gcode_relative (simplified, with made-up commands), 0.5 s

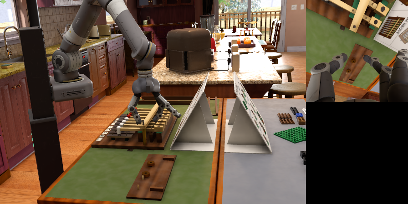R 295 -498 169, 0 -1 -100, 98 -21 0, 47, tips 0 -41 177, 30 119 162, 0 29 178, -30 121 161. Base. Camera -164 -1785 627, 34 90 -27, 93 -37 -6

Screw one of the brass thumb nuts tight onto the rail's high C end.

G91 G1 X-26.5 Y-60.4 Z-34.9 A0.7 B0.3 C6.2 S27.6
M100 (thumb) 0.0 5.8 -1.3
M100 (index) 0.0 -1.1 1.1
M100 (middle) 0.0 -5.3 -1.9
M100 (ring) 0.0 -2.4 2.2
